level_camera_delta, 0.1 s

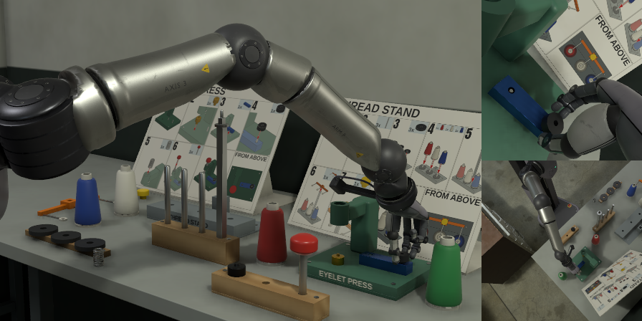R 275 408 1208, 0 100 0, 67 0 74, 29, tips 12 18 105, 20 60 105, 5 60 105, -9 34 55. Base. Camera 461, 0 20 98, 100 -1 0

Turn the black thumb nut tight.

R499500499500500500497t501503500i500498500m500499500r500500500 B500500500
